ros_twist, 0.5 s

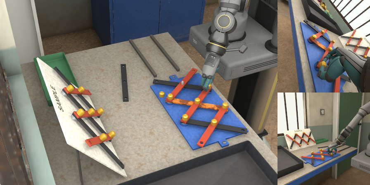R 314 269 25, 1 0 -100, 82 57 0, 5, tips 14 26 90, 16 50 91, 5 37 59. Base. Camera 907 1035 830, -31 -68 -66, -92 40 2

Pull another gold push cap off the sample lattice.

twist: {linear: {x: 0.005, y: 0.001, z: -0.003}, angular: {x: -0.13, y: 0.19, z: 0.00}}
gripper: {position: 0.000}
thumb: {thumb_x: 0.001, thumb_y: 0.002, thumb_z: -0.001}
index: {index_x: 0.001, index_y: -0.002, index_z: -0.001}
middle: {middle_x: 0.000, middle_y: 0.000, middle_z: -0.006}
cmd_vel: {linear: {x: 0.000, y: 0.000}, angular: {z: 0.000}}
